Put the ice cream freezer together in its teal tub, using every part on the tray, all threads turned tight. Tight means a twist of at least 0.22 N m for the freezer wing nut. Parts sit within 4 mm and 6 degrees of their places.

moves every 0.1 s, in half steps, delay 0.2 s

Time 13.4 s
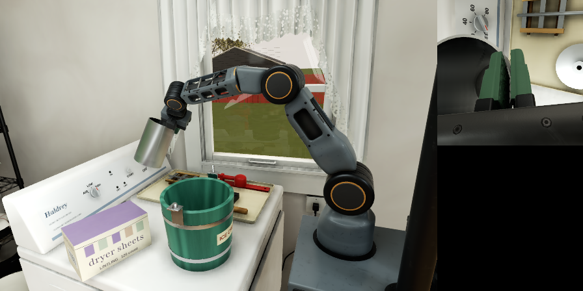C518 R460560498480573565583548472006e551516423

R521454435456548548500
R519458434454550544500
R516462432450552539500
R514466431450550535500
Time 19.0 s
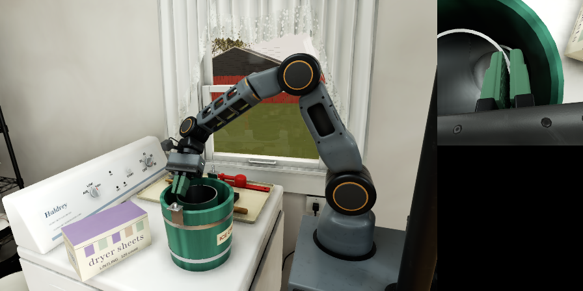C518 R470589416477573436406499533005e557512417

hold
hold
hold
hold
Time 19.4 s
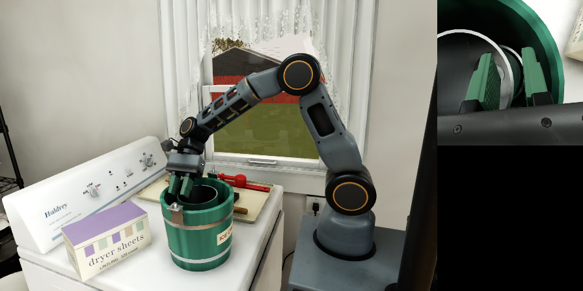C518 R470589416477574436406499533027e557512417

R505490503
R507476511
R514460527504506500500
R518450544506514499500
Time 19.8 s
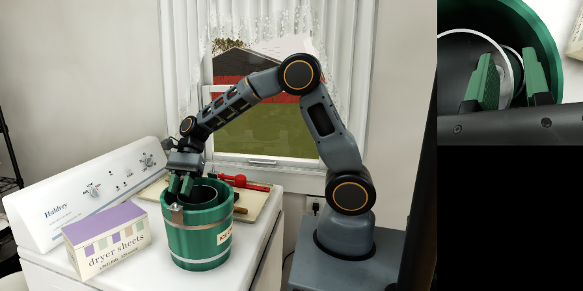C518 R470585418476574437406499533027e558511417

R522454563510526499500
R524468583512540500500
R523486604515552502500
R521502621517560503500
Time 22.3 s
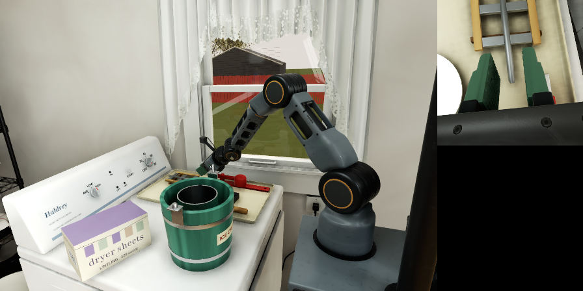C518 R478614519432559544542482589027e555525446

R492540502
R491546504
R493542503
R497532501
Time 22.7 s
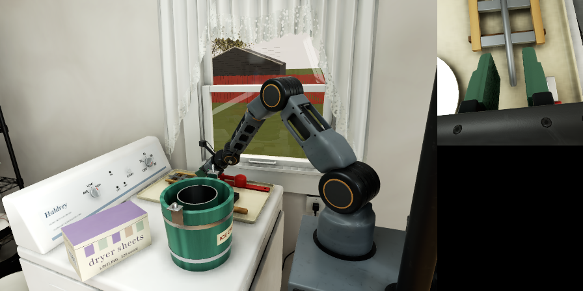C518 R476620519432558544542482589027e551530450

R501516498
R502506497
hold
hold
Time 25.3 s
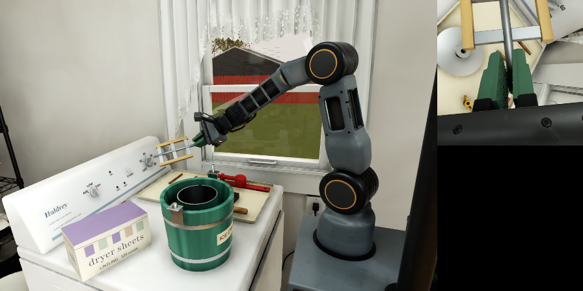C518 R479569482423558526463426557009e581505411

R509432406553446483500
R510438408553446483500
R513444407555446483500
R511450406555446480500
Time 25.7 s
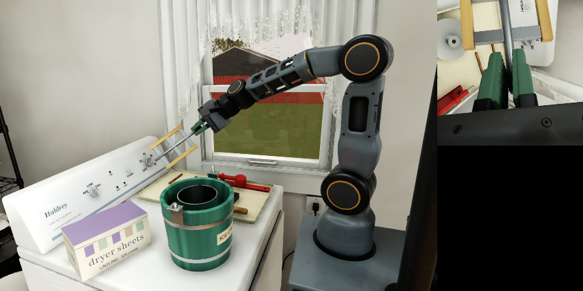C518 R480553462423560519440421506009e593505401

R511458406553446479500
R512468409553446479500
R511476410551446478500
R511482410550446477500
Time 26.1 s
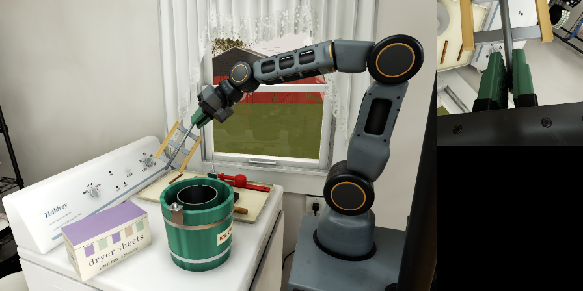C518 R483543441427566515438444445009e604507398

R513492411549446474500
R512500416545448474500
R511506425538454477500
R510514443528464482500
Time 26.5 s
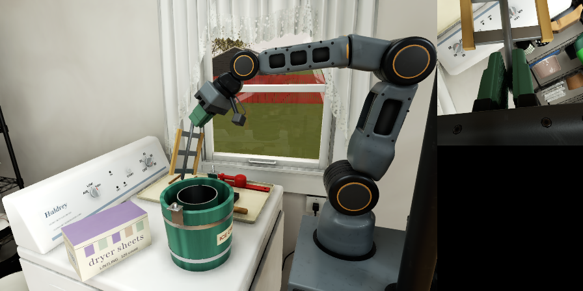C518 R484540425434574515455477413009e607507402

R508520460517476487500
R506516478510486492500
R505508489
hold
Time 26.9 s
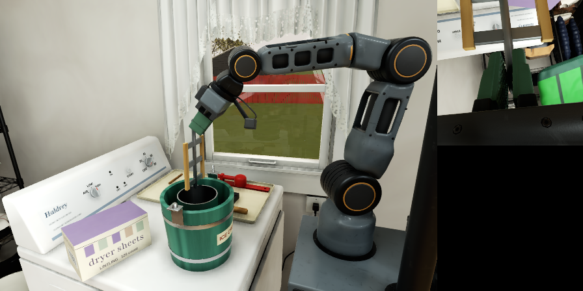C518 R485544415440579514475499403009e606507405

hold
R504502498
R503512495
R503524495
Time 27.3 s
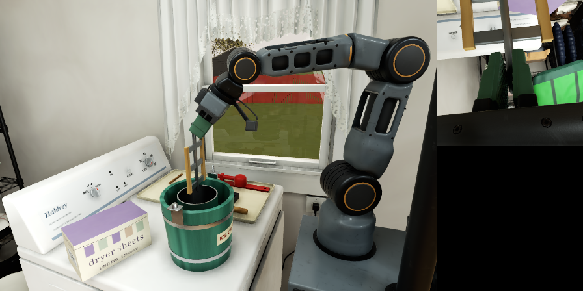C518 R485544414441579514477500403009e606507405

R503532495
R503534495
R505542496501500498500
R505548496
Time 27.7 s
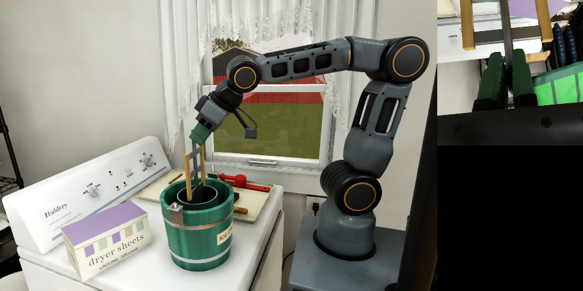C518 R485552414441579514477500403009e605507405

R504564498
R504580498
R505588496
R505584496
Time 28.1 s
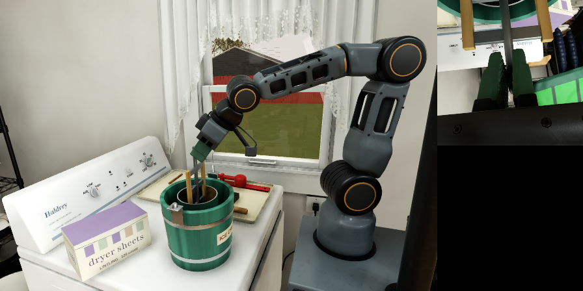C518 R485564414441580514477500403009e603506405

R499570497498500496500
R494556501495500492500
R492546502496500491500
R493538500498500492500
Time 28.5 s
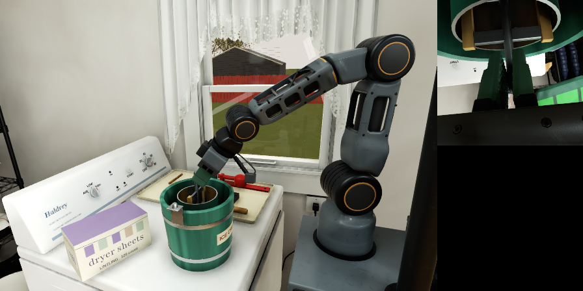C518 R484580414444582513477499403009e595505405

R498528499
R501520498
R504510498
hold
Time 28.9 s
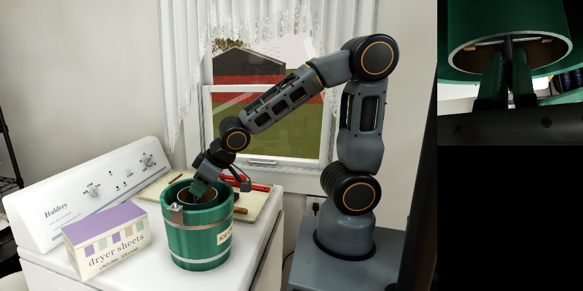C518 R482586415446584512477499403009e589505405

hold
R502502497500500500500
hold
hold
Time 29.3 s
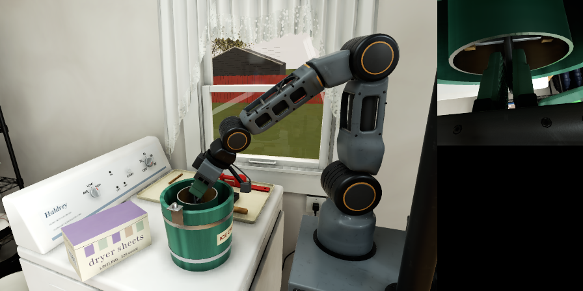C518 R482586415446584512477499403009e589505405

hold
R504502498
hold
hold
hold
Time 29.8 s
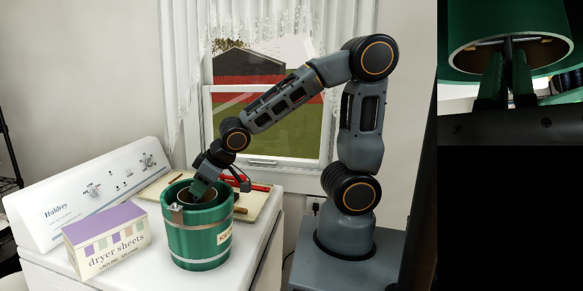C518 R482586415446584511477498403009e589505405

R502502497500500500537
hold
hold
hold
hold
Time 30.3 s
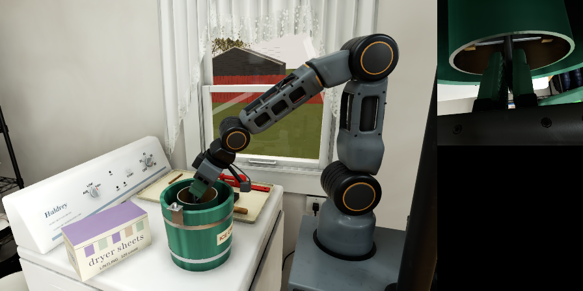C518 R482586415447584511477498403013e589505405

hold
hold
hold
hold
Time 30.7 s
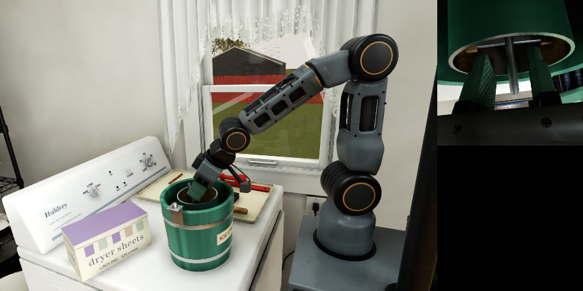C518 R482587415446584511477498403046e589505405

R508492495
R514480492
R519462495494508501500
R518442502487518506500
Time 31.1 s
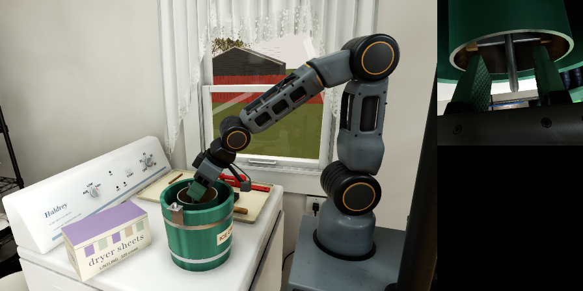C518 R483585415446584511477498403046e591505405

R511436516477530511500
R503444530466540514500
R492456547454550517500
R487468563447560517500
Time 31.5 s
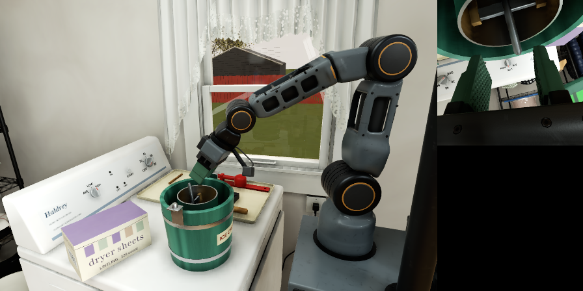C518 R485572418443581508458480411046e600506404

R486480576441564515500
R484492582438566513500
R481504584436566512500
R482514586435564509500
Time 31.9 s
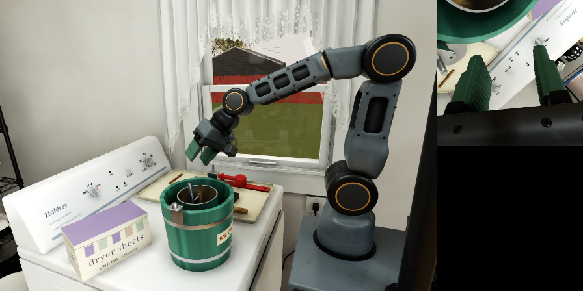C518 R481567435436577502430443456046e595505402

R484526587435562507500
R484534587435562507500
R483544588434562504500
R485552589432560500500
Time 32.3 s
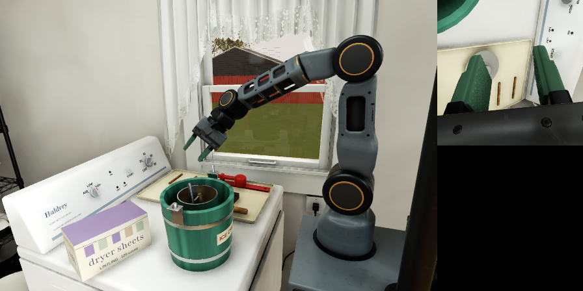C518 R477572454431573496429434522046e582505408

R486564588432558500500
R484576587433558498500
R483586581437554496500
R482592574442550495500
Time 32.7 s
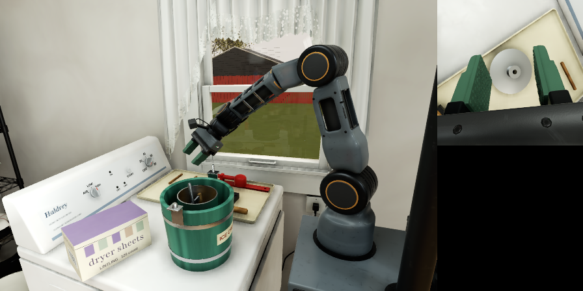C518 R473586474429569490452461578046e567510424

R485594559454540495500
R486588538467526496500
R487572520480516497500
R491550506492508497500
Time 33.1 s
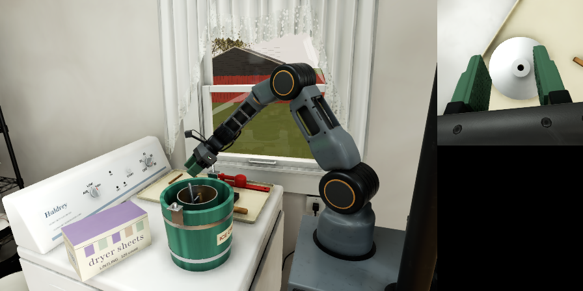C518 R469605487428568487478495597046e556520440

R498528499498502499500
R502512497
hold
hold
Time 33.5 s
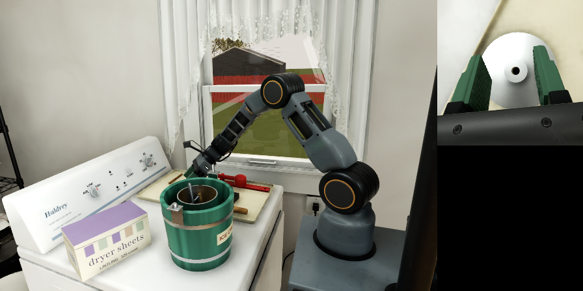C518 R467612489428568487481499598046e552524443

R502502497
R500516496
R498534496
R495544497
R495546497
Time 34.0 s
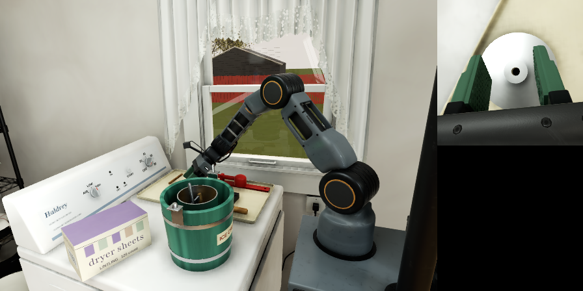C518 R466616488428568487481499598046e551526445

R498538496
R499526497
hold
R502504497
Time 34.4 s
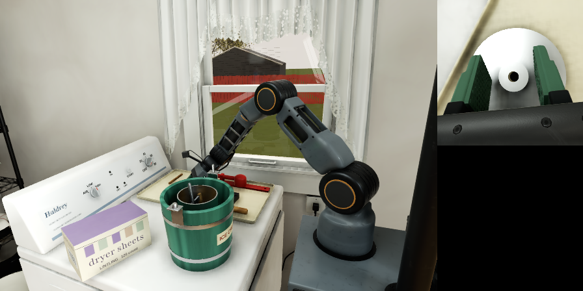C518 R465623488428568487481499598046e548530447

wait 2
R504500498500500500460
R504500498500500500460
R504502498500500500460
hold
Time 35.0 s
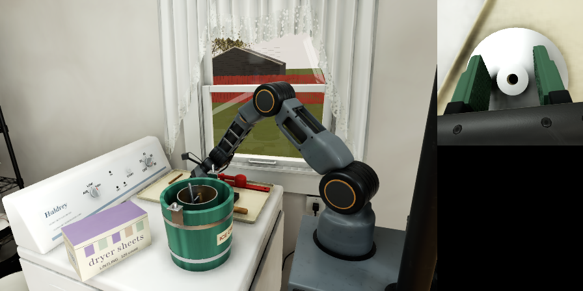C518 R464624488428568487481499598046e547530447

R504502498499500502460
R505500496499500502465
R507500497500500500500
hold
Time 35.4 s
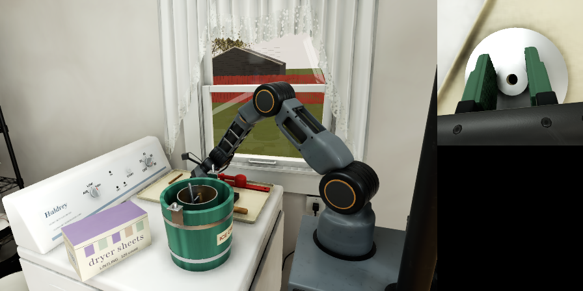C518 R465624488428568486481499598031e547530447

R504498498
R504484498
R504464498
R506438494500498500500
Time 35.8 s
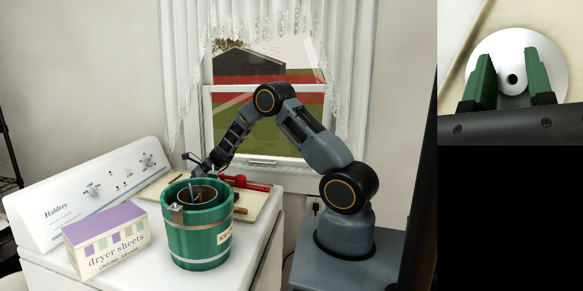C518 R465622488428568487481499598031e548530447

R508414491
R514394481502494501500
R517384468502490501500
R516384451500486500500
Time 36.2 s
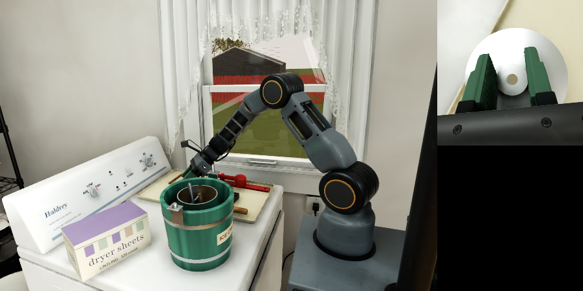C518 R466602485428568485478498598031e554521440

R513394433500484500500
R509408414500480500500
R507420398500478500500
R504432387498478499500
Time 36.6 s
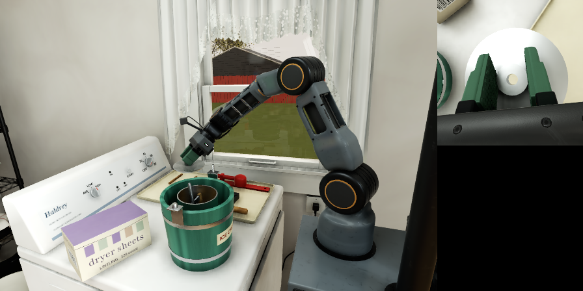C518 R468582473430568478468498595031e564512427

R500440382498480499500
R497452390499480502500
R499462403499482502500
R500472427497488501500
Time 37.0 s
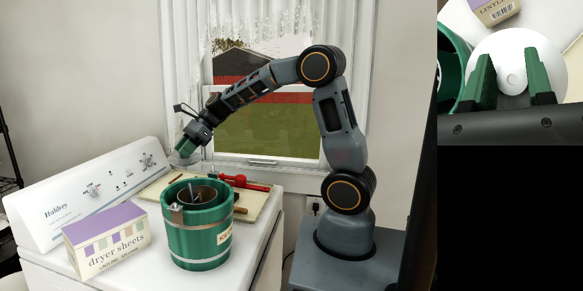C518 R467568446435568467453498588031e571507416

R501482453499492502500
R502492478
R503498492500498500500
hold
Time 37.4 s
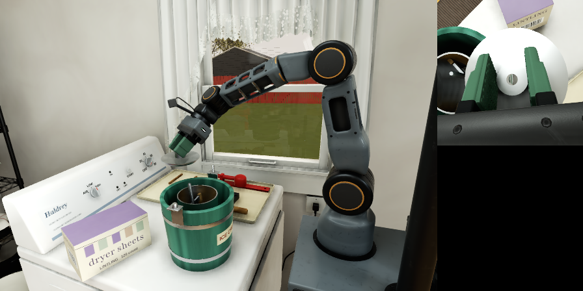C518 R467565438436568463449498586031e574506412

hold
R511502479
R519504458
R529504431
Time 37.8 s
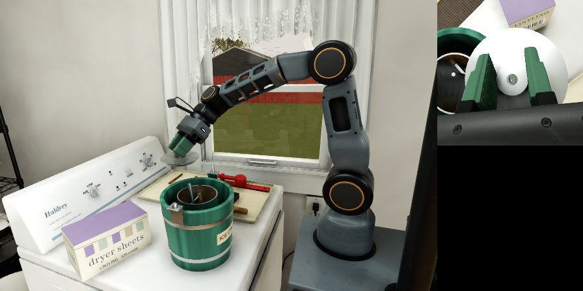C518 R468565435437568463449499586031e575506412

R535506416
R533508420499500502500
R527512434
R519526458
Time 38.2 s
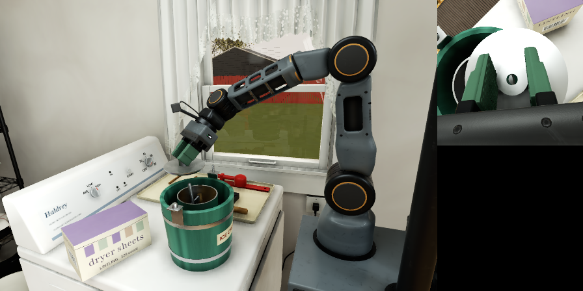C518 R473566420436567463449498586031e585505406

R512538477
R506540490
R505536496
R512526496
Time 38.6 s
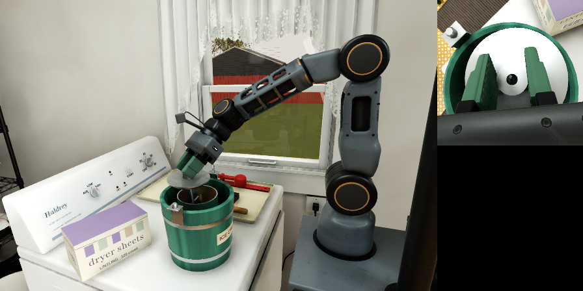C518 R475573414436567463449499586031e586505405

R521520492
R528514489
R528510489
R520512494
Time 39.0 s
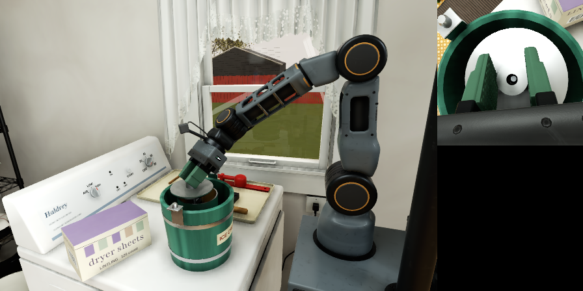C518 R478578413436567463449499586031e587505405

R509516496
R504518498
R504516498
hold
